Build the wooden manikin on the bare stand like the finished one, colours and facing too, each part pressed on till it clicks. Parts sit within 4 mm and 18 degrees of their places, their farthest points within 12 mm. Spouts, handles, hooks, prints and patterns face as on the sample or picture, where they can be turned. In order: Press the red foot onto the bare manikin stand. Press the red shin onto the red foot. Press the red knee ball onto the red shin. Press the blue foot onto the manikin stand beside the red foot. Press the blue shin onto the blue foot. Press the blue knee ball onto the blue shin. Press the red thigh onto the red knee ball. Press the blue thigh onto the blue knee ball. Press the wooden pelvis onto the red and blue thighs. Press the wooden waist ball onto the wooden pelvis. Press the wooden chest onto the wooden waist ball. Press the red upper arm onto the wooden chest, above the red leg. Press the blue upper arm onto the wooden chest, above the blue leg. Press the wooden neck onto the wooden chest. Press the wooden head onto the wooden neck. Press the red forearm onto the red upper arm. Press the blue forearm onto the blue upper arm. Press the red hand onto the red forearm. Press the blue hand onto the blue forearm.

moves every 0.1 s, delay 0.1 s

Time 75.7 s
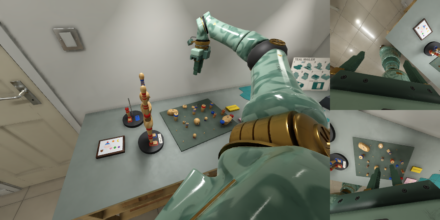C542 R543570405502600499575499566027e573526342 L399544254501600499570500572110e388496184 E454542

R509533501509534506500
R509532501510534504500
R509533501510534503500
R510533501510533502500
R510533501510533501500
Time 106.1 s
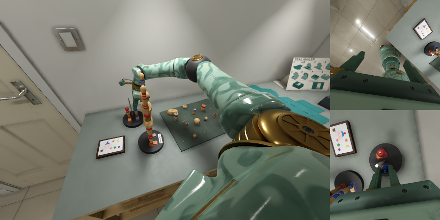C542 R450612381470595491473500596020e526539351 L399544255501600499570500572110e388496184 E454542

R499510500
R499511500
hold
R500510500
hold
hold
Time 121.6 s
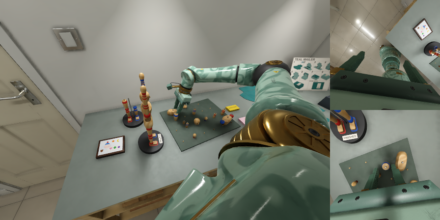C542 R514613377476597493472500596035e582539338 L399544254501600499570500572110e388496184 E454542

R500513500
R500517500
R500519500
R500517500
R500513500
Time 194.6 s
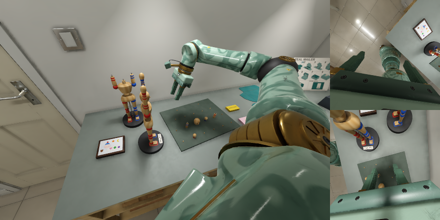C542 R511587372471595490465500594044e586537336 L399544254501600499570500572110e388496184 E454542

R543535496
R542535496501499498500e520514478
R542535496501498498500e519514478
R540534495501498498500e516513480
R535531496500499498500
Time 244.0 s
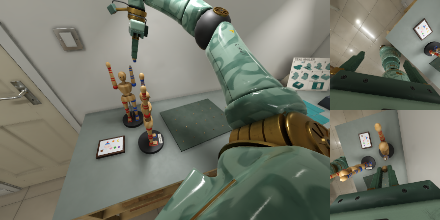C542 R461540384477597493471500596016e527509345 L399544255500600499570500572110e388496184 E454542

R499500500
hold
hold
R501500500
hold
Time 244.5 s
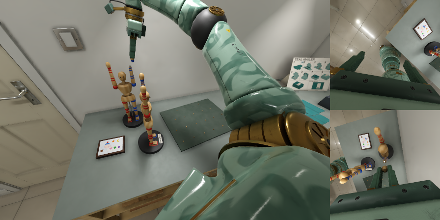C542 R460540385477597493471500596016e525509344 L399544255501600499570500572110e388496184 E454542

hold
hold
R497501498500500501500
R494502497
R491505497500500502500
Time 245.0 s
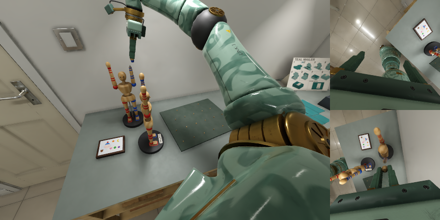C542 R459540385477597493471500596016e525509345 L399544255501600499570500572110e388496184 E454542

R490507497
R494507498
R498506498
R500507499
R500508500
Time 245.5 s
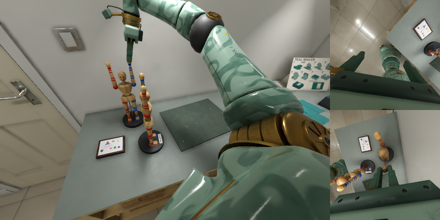C542 R456544383475597493471499596016e525512345 L399544255501600499570500572110e388496184 E454542

R500508500
R500509499
R499511500500500500500
R498513501
hold
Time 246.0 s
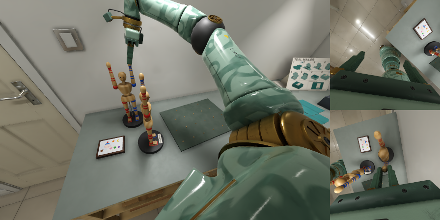C542 R456545384474596494472498596016e526513347 L399544255500600499570500572110e387496185 E454542

hold
hold
R500506500
R501501499
hold
R500500499
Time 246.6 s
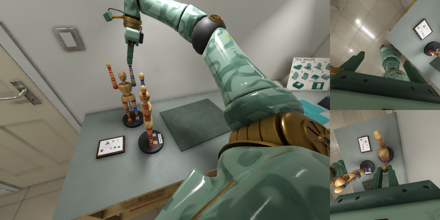C542 R456545383474596493472499596016e527513346 L399544254501600499570500572110e388496184 E454542

hold
hold
R501501499500500500540
R501501499500500500540
R501500500500500500535
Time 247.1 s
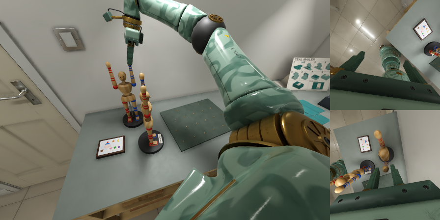C542 R456545383474596494472499596046e527513346 L399544255501600499570500572110e388496184 E454542

hold
R500498499
R500492499
R501485499
R510477499
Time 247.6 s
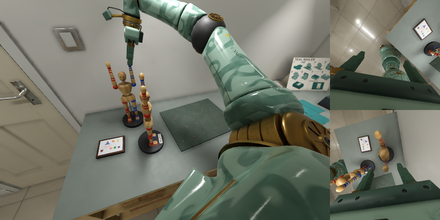C542 R456544383474596493471499596066e526512346 L399544254501600499570500572110e388496184 E454542

R522474499
R538481499
R549492498
R549497498
R541498498
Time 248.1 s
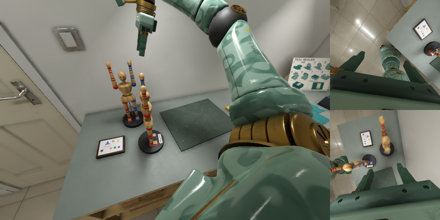C542 R472535382474596494472498596066e538508345 L399544255501600499570500572110e388496184 E454542

R528499498499500499500
R517500498
R508500499
hold
hold
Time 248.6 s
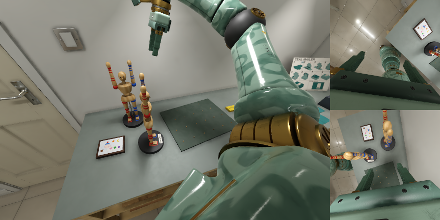C542 R483534382475596493472499596066e550510345 L399544255501600499570500572110e388496184 E454542

hold
hold
hold
hold
hold
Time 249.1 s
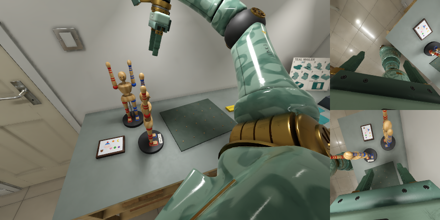C542 R483534382475597493472500596066e550510345 L399544255501600499570500572110e388496184 E454542

hold
hold
hold
hold
hold
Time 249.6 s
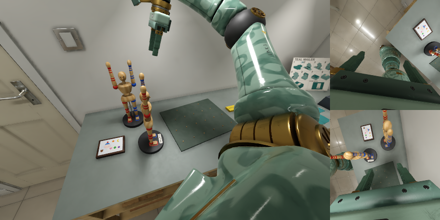C542 R483534382475597493472500596066e550510345 L399544255501600499570500572110e388496184 E454542

done
